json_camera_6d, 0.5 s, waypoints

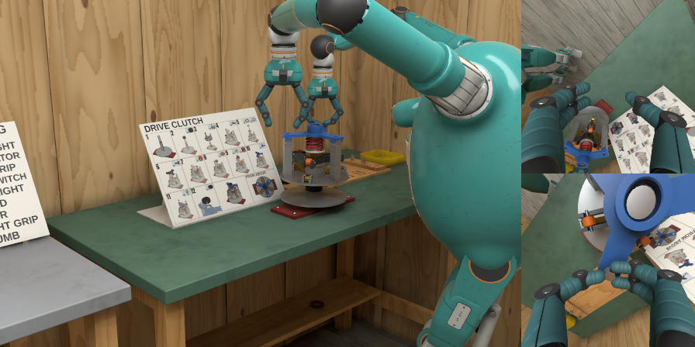R 184 -141 1952, 2 96 27, -100 3 -5, 6, tips 0 -12 129, 12 11 131, -12 11 131. L 52 -125 1549, 0 96 27, -100 -2 8, 50, tips 0 34 145, 12 -33 147, -12 -33 146. Base. Camera 604, -1 -96 -26
{"right": {"position": [0.184, -0.141, 1.952], "rotation": [0.055, 0.270, -0.961, -0.998, 0.031, -0.048], "gripper": 0.006, "thumb": [0.000, -0.012, 0.129], "index": [0.012, 0.011, 0.131], "middle": [-0.012, 0.011, 0.131]}, "left": {"position": [0.052, -0.125, 1.549], "rotation": [-0.086, 0.268, -0.960, -0.996, -0.024, 0.082], "gripper": 0.050, "thumb": [0.000, 0.034, 0.145], "index": [0.012, -0.033, 0.147], "middle": [-0.012, -0.033, 0.146]}, "base": [0.000, 0.000, 0.000]}

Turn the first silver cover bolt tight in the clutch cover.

{"right": {"position": [0.182, -0.140, 1.949], "rotation": [-0.888, 0.139, -0.437, -0.459, -0.232, 0.858], "gripper": 0.000, "thumb": [0.000, -0.005, 0.125], "index": [0.012, 0.004, 0.127], "middle": [-0.012, 0.004, 0.127]}, "left": {"position": [0.052, -0.124, 1.550], "rotation": [-0.083, 0.269, -0.959, -0.997, -0.020, 0.081], "gripper": 0.050, "thumb": [0.000, 0.034, 0.145], "index": [0.012, -0.033, 0.147], "middle": [-0.012, -0.033, 0.146]}, "base": [0.000, 0.000, 0.000]}
